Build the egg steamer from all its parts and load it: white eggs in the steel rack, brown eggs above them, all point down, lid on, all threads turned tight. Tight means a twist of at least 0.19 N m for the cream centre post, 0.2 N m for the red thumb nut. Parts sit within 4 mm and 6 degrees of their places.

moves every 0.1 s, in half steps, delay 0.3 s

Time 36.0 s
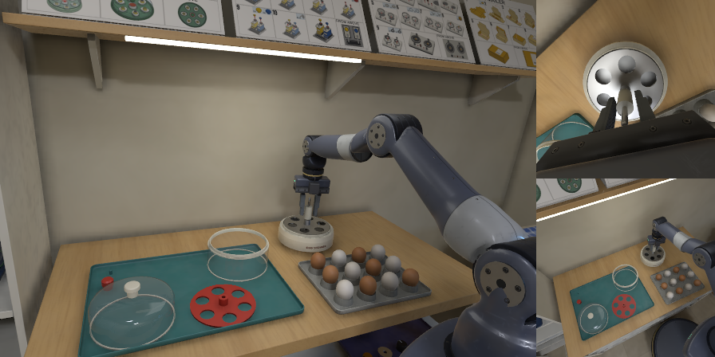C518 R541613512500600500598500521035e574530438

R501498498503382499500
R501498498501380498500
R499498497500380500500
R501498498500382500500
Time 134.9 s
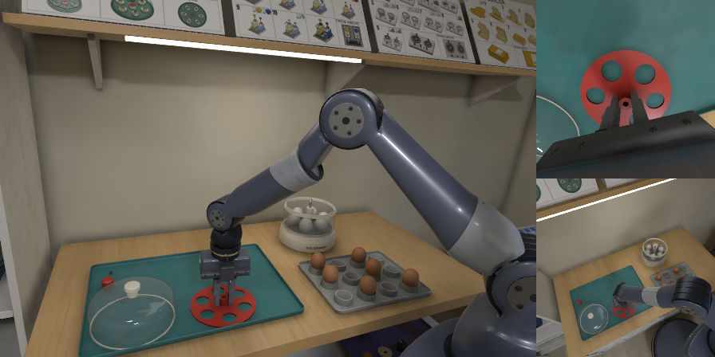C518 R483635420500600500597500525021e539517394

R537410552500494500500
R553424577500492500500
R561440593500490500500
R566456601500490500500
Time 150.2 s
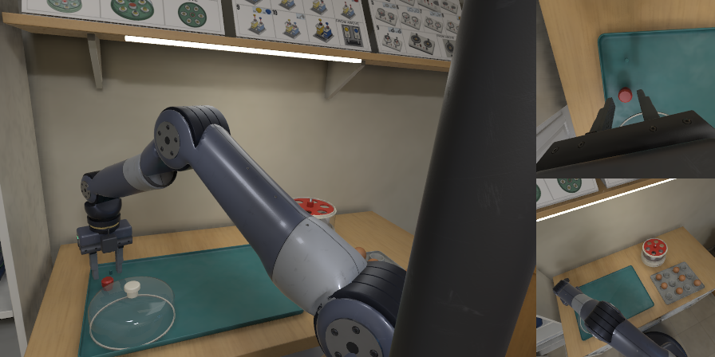C518 R410627429496600506580500561042e473527381

R500510500
R503504499
hold
R503498499500500500460
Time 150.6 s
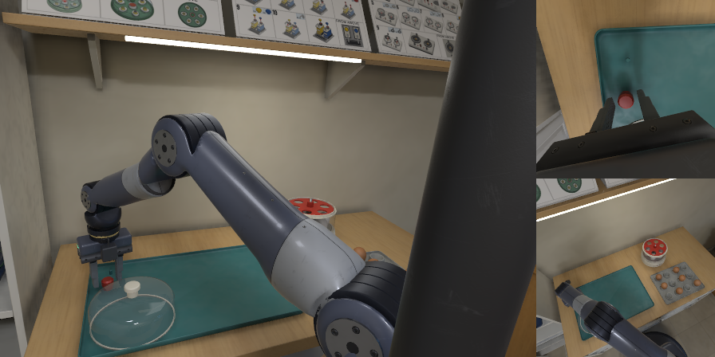C518 R410633428496600506579500561042e472530382

R503498499500500500460
R503498499500500500460
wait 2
R503498499500500500461
hold
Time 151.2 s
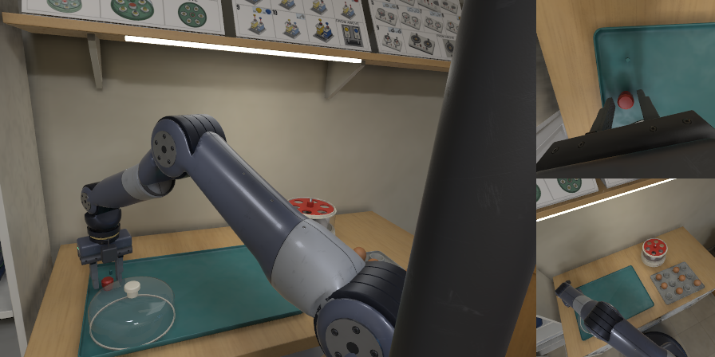C518 R410633428496600506579500561042e472531382

hold
hold
hold
R502470501
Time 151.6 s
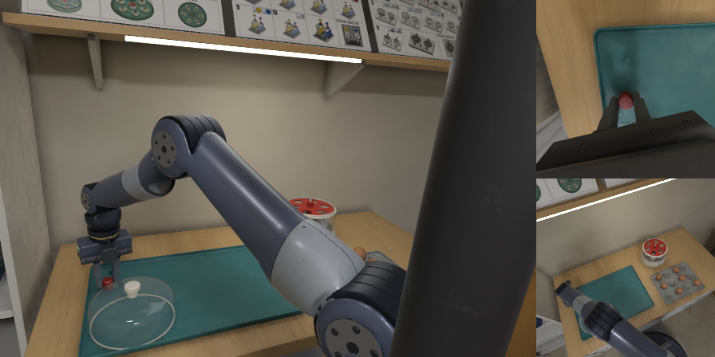C518 R410633428496600506579500561026e472531382

R503444499
R503436499
R503450499
R500468500
hold
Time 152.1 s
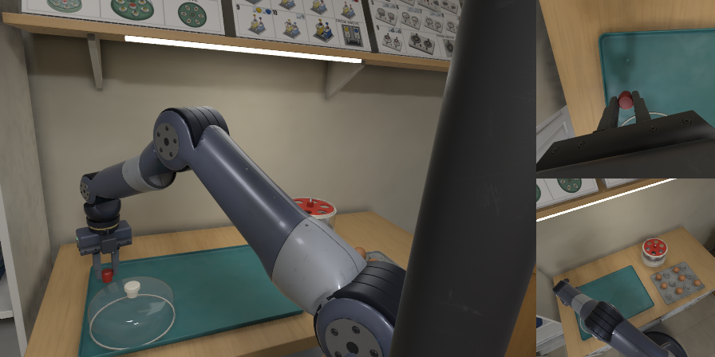C518 R410626428496600506579500561026e473528381

R503498499
hold
hold
B498493499
B495482498
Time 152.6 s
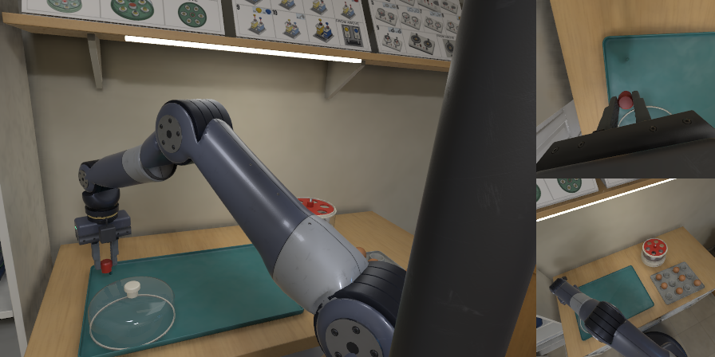C518 R410621428496600506579500561026e474525380

B491470497
B487459495
B485450494
B483445493
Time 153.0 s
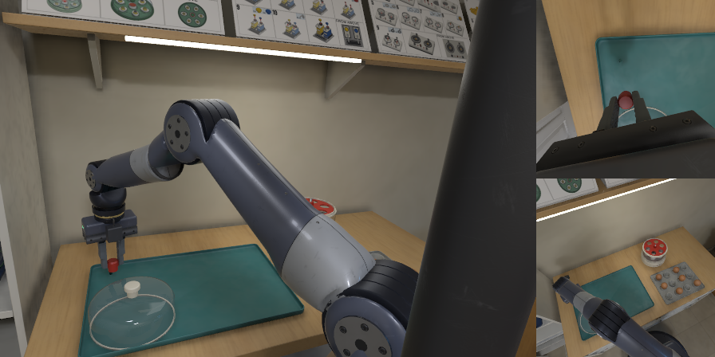C518 R415621431496600506579499561026e478524382

B482441493
B482441492
B483443493
B485449494
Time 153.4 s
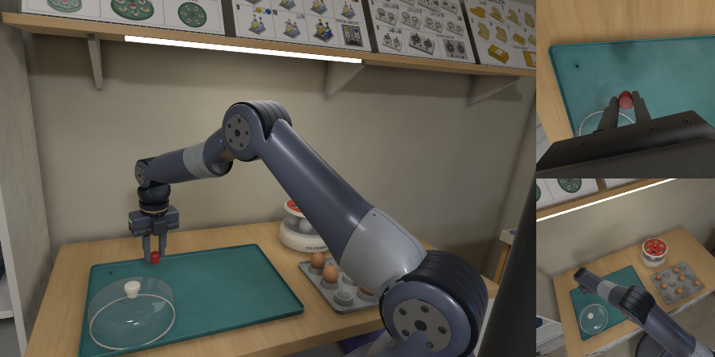C518 R439621443496600506581500559026e499524391

B487457495
B490466495
B493478497
hold
